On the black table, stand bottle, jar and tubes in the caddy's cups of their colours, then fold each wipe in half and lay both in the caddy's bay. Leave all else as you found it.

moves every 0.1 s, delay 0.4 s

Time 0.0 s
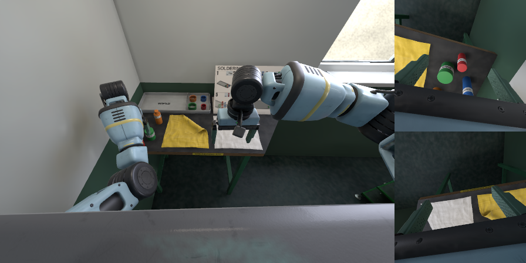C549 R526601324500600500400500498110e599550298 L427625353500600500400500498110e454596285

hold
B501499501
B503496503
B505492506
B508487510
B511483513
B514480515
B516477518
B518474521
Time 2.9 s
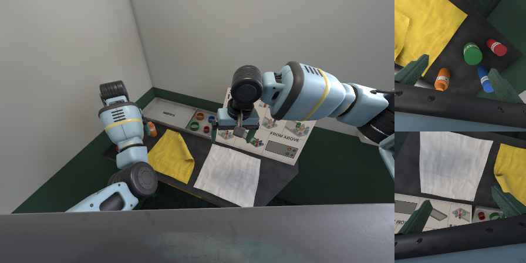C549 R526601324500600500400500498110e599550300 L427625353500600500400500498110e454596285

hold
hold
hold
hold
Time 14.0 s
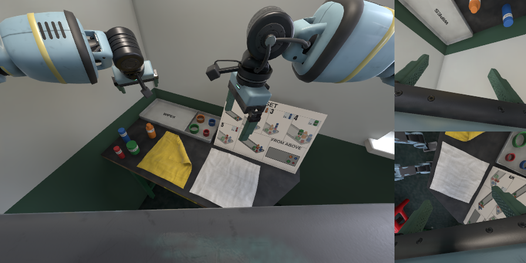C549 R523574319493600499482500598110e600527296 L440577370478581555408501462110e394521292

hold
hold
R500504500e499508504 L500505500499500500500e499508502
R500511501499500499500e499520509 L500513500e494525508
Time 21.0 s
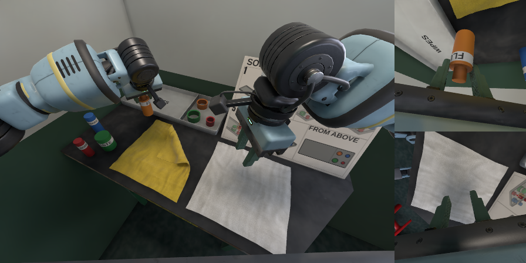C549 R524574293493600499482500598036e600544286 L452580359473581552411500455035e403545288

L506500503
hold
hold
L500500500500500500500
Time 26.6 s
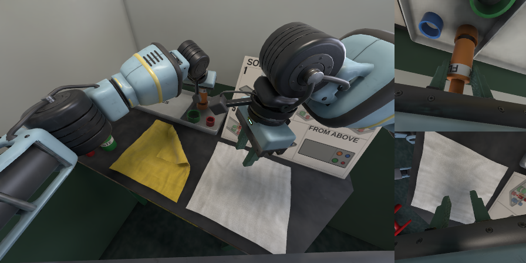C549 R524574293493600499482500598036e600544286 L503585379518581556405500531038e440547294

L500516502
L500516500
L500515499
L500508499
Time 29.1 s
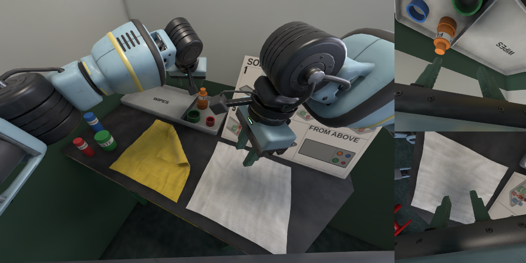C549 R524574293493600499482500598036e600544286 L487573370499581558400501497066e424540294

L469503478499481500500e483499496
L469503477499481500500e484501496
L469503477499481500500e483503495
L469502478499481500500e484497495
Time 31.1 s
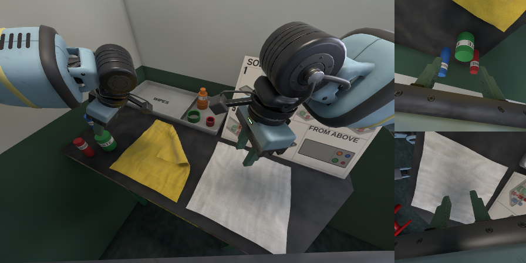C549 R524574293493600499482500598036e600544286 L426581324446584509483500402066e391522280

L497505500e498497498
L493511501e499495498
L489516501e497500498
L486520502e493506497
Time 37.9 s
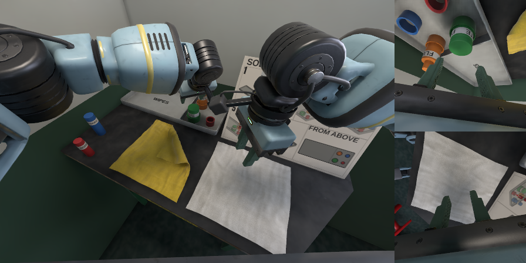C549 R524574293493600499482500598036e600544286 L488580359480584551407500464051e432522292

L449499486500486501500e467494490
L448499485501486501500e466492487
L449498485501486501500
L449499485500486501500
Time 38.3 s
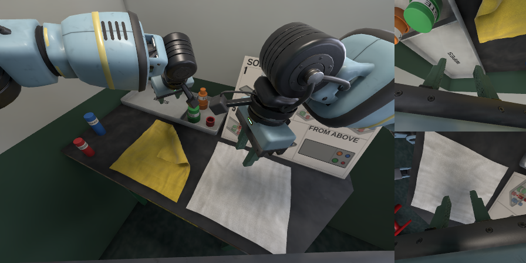C549 R524574293493600499482500598036e601544286 L466577353470583547416500446051e415519289

L450499485500486500500
L449499485500486501500e469499483
L451499485500487501500e472497482
L454498486501488501500e475499483
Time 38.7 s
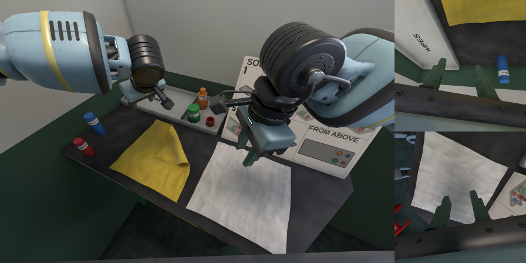C549 R524574293493600499482500598036e601544286 L444577347460582541429500430051e400517283

L461499488501489501500e478500484
L471499492500492500500e485502489
L483499495500495500500
hold
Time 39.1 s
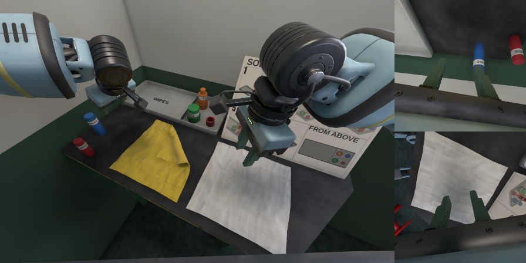C549 R524574293493600499482500598036e601544286 L422576340452582532444500417051e387517275

L499500500
hold
hold
L497506502
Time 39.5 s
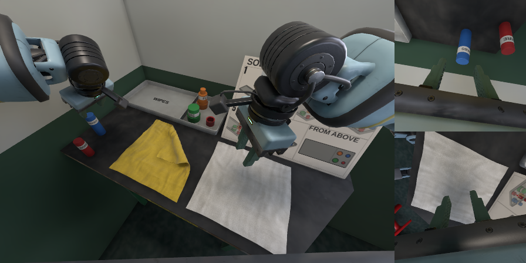C549 R524574293493600499482500598036e601544286 L411576337449581528453501412051e383517272

L492512504
L488518505
L486521507500500500500
L485523507
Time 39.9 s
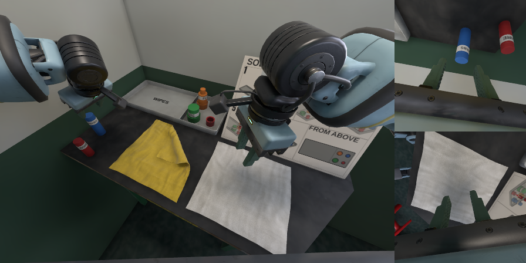C549 R524574293493600499482500598036e600544286 L411576337448581528453500412051e383518272

L486522507
L489518505e499506501
L492514504
L496506503
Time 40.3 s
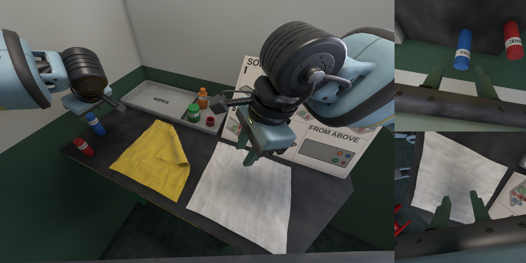C549 R524574293493600499482500598036e600544286 L406584340448581527453500412051e381523272

hold
hold
L500500500500500500471
L500500500
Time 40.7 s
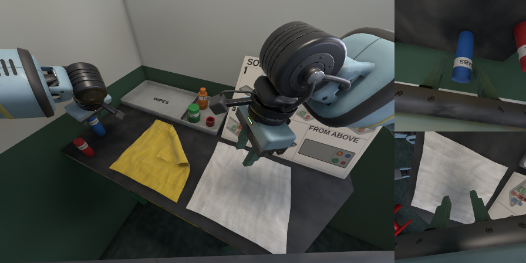C549 R524574293493600499482500598036e600544286 L401592342448581527453500412051e380525272

hold
hold
hold
hold
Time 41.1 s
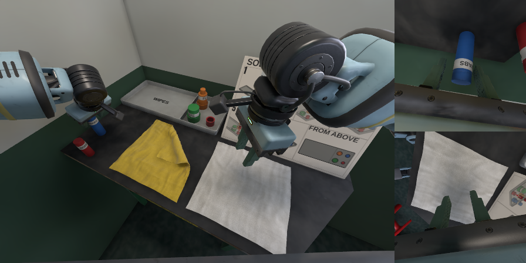C549 R524574293493600499482500598036e600544286 L401592342448581527453500412031e380525272

L500498500
L500488500
L500476500
L500462500
L502452501500501500500e501478493
L510449503500505500500e506475496
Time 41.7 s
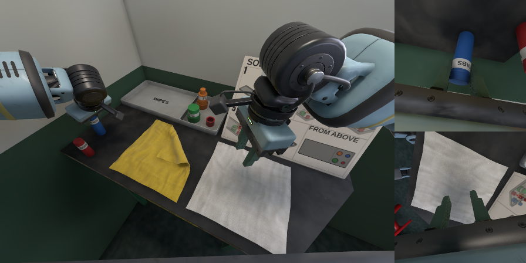C549 R524574293493600499482500598036e600544286 L401591342448581527453500412030e380524272

L521453506500509500500
L533470510500513500500
L540488512500517500500
L543498513500519500500e516496511
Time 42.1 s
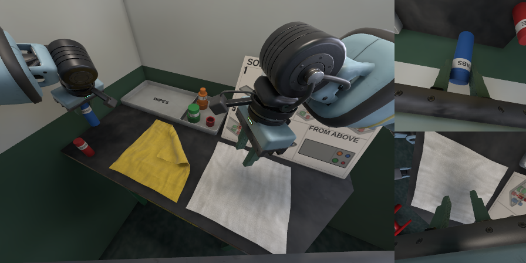C549 R524574293493600499482500598036e601544286 L402573342449581528452500412030e380516269

L544501514500519500500e517496511
L544502513500519500500e517499512
L545503512500519500500e517501512
L544503512500519500500e517501511
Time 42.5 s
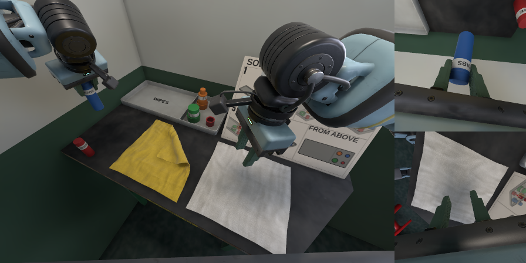C549 R524574293493600499482500598036e600544286 L416563346456581539434500425030e386512273

L544503512500519500500e516502510
L544502512500519499500e517502510
L545502512500519499500e519503511
L545503512500519500500e520504511
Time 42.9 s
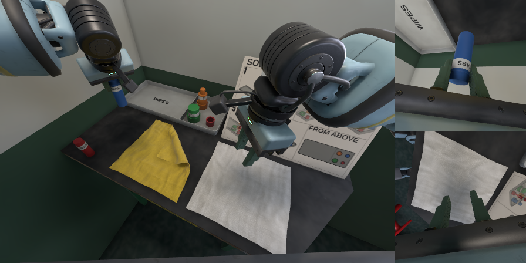C549 R524574293493600499482500598036e600544286 L436563352468581549416500446030e394512278

L545503511501519500500e520506511
L545502511501519499500e519507510
L544502511500519499500e521507510
L544502511500519500500e523505509
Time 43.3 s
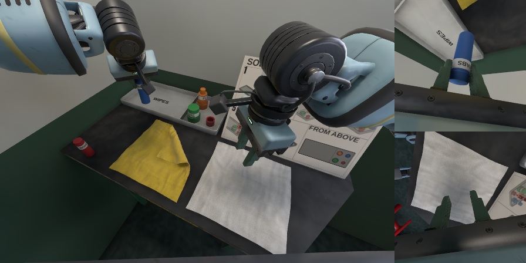C549 R524574293494600499482500598036e600544286 L455564357484581556404500473030e403513283

L545503510500519500500
L544502510500519500500
L544502509500519499500
L545501510500519499500
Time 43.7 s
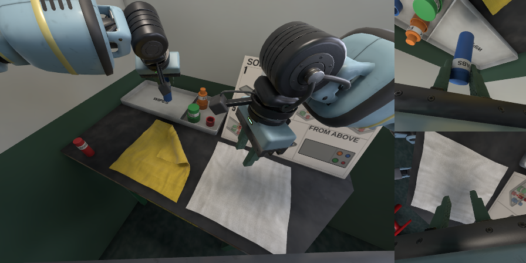C549 R524574293494600499482500598036e600544286 L475565362501581558400500501030e413516287

L545502510500519500500e531510505
L545504509501519500500
L543506509501518500500
L538519508500516499500
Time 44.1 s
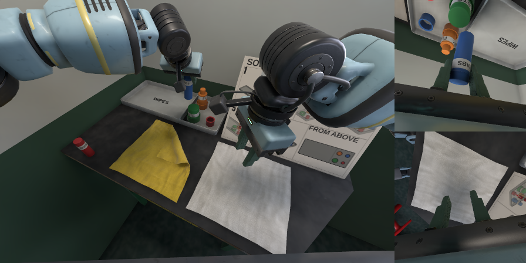C549 R524574293494600499482500598036e600544286 L497566367519581555406500533030e425522291

L530530506500513499500
L517531503501508500500
L506523501
L500512500
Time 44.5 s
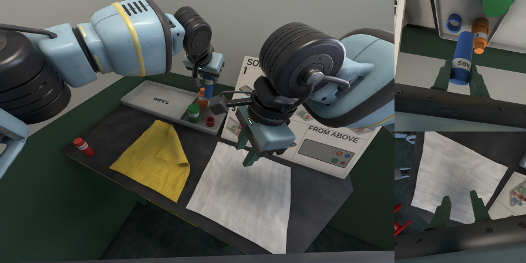C549 R524574293494600499482500598036e600544286 L514569371532581549416500554030e440529293

hold
hold
L500500500
L500501500
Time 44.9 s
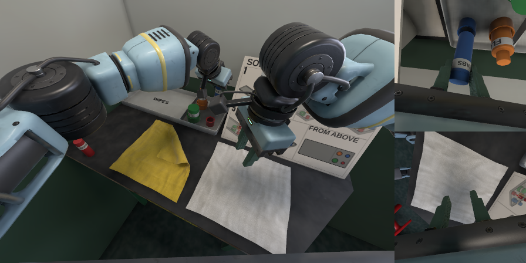C549 R524574293493600499482500598036e600544286 L520581372537581546422500562030e444536293

L503505503
L505510505
L504514504
L501515502
L500516500e501505500
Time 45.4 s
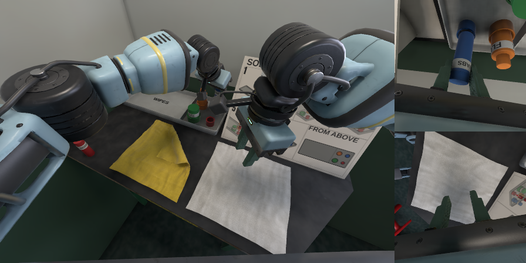C549 R524574293493600499482500598036e601544286 L520582372537581546422500562030e445537293

L500514500
L500508500
hold
hold
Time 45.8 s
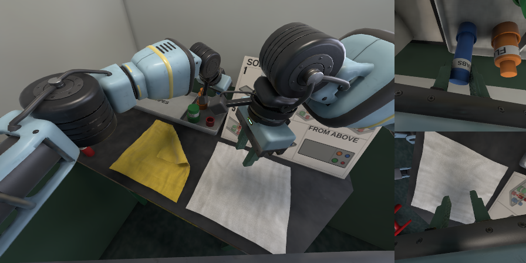C549 R524574293493600499482500598036e600544286 L521588373537581546422500562030e447540293

L500500500500500500516
hold
hold
hold
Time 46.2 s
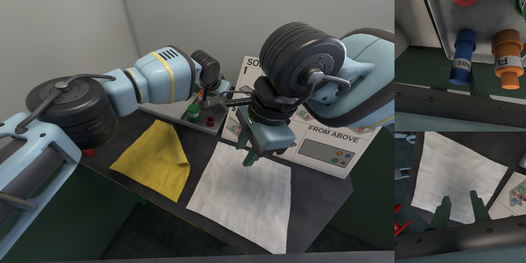C549 R524574293493600499482500598036e600544286 L521591373537581546422500562030e448541293

L500498500
L500489500
L500478500
L498465499
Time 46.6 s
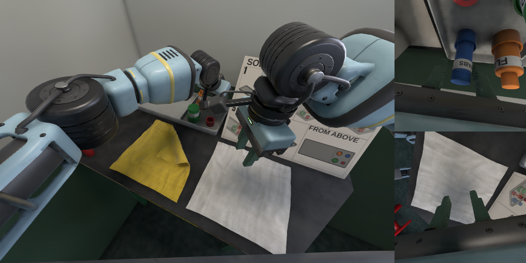C549 R524574293493600499482500598036e600544286 L521591373537581546422500562046e448541293

L495458497500498500500
L483468492500491500500e478473500
Re500499500 L470484486499485500500e465474500
L463496483499483500500
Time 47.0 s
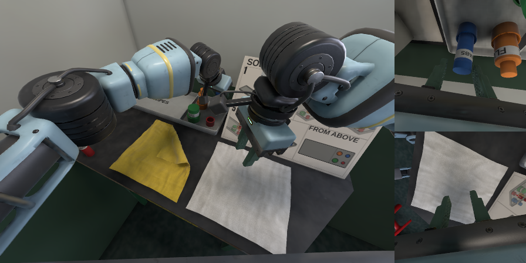C549 R524574293493600499482500598036e600544286 L521582373537581546422500562046e447537293

L462501482500482500500
L463502482500482500500
L464502482500482500500
L463502481499482500500e475485493
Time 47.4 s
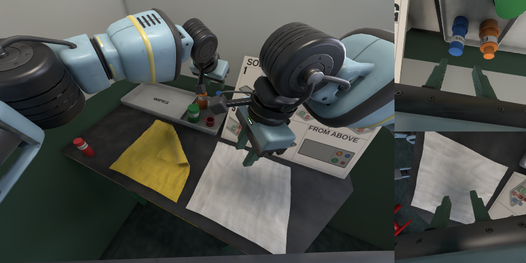C549 R524574293493600499482500598036e601543286 L510572368528581552412500547046e434526293

L463502481499482500500
L463501481500482501500
L463502481499482501500
L463502481499481500500
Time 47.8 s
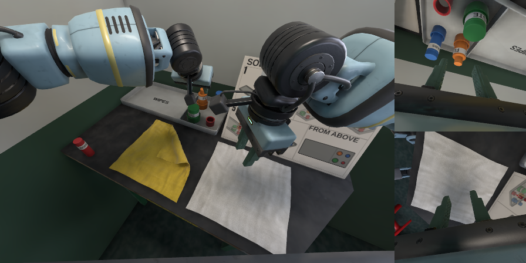C549 R524574293493600499482500598036e601543286 L494573360513581558402501522046e421520290

L463502481500482500500e482493492
L463502481500482500500e482492491
L463501480500482500500e483493491
L463502480499482501500e482495491
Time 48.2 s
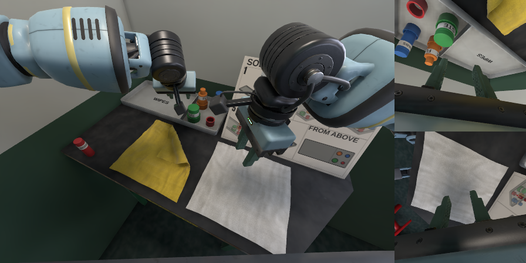C549 R524574293493600499482500598036e601544286 L478574351497581559400500494046e411517287

L463502480499482501500e483498492
L464502480499482500500e483497491
L464502479500482500500
L464501479500482500500
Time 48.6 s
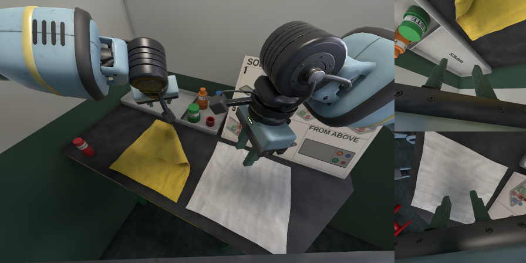C549 R524574293493600499482500598036e601543286 L462574343481581556405500468046e403514283

L464502479500482500500
L464502479499482501500e483499489
L464502479499482501500e483499488
L464501479500482500500e482501487
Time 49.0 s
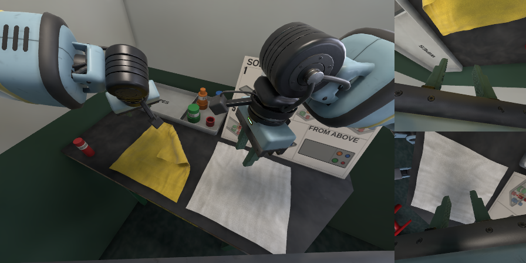C549 R524574293493600499482500598036e601543286 L446575334467581549418501443046e394514279

L464502479500482500500e481502486
L466502480500482501500
L468503480500482501500
L473505483500483500500
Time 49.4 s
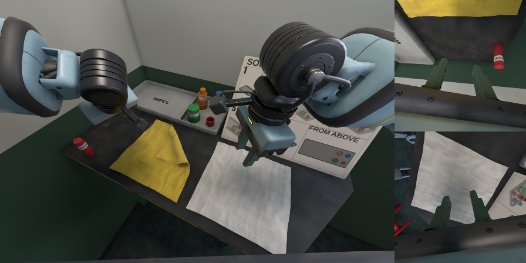C549 R524574293493600499482500598036e600543286 L430576324455581538436500423046e386514273

L478507486499484500500
L486508491499487500500
L494507496500492500500
L499504499500496500500
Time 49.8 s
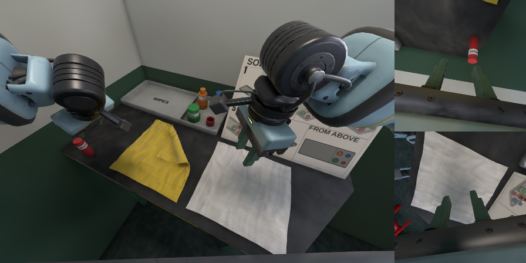C549 R524573293493600499482500598036e601543286 L416578316447581525458501409046e379516268

hold
hold
L500500500
L499501500
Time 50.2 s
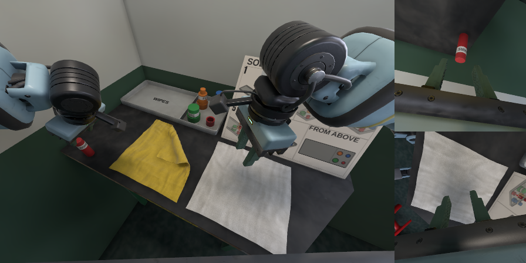C549 R524574293493600499482500598036e601543286 L412580313444581517471500404046e378518268

L496506501
L492512503e498503499
L488517504
L485520505
L484522505
L485521505
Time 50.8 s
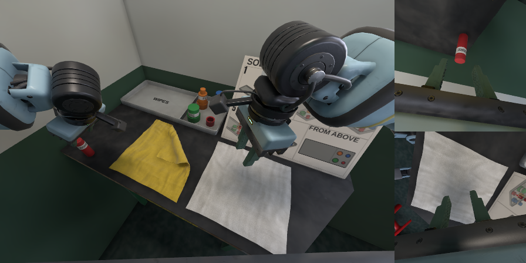C549 R524574293493600499482500598036e600543286 L411582314444581517471500404046e377519268

L488517504
L491512503
L495507502
hold
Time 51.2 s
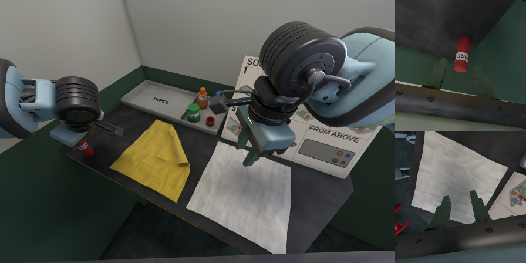C549 R524574293493600499482500598036e601543286 L405591316444581516471500404046e374523266

L500500500
L500500500500500500470
hold
hold
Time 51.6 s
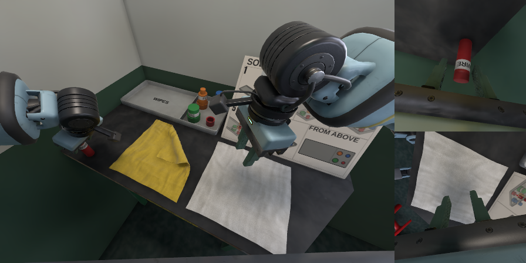C549 R524574293493600499482500598036e601543286 L402596317444581516471500404046e373525266

hold
hold
hold
L500498500
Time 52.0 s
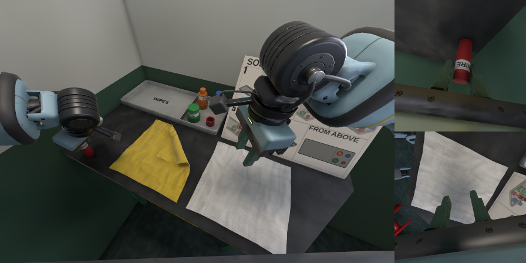C549 R524574293493600499482500598036e601543286 L401596317444581516471500404025e373525266

L500489500
L501477500500500500490e500487496
L505465501500502500500e501482495
L511460504500505500500e504481497
L523471508500510500500e511484505
L535487513500515500500
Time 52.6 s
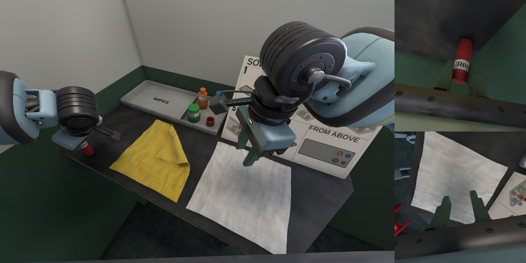C549 R524574293493600499482500598036e601543286 L402591317444581517471500404024e373523265

L542498515500517500500
L543502515500518500500
L543503515500518500500e523496518
L542502514500518500500e522496516
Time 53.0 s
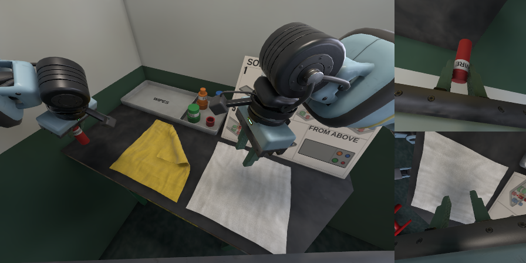C549 R524574293494600499482500598036e601543286 L409579320447581523461500408024e377517267

L543502514500518500500e523498516
L544503514500518499500e523499515
L544503515500518499500e523500514
L543502514501518499500e523501513
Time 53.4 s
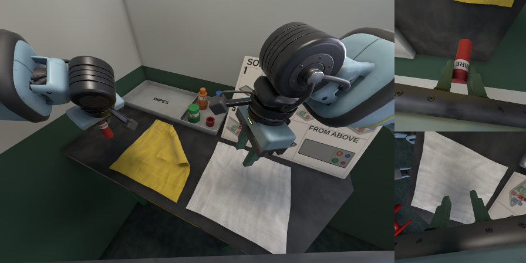C549 R524574293494600499482500598036e601543286 L428579326454581536438500422024e387515275

L543502513501518500500e522502512
L544502514500519500500e522501511
L544503514500519500500
L544502514500518499500
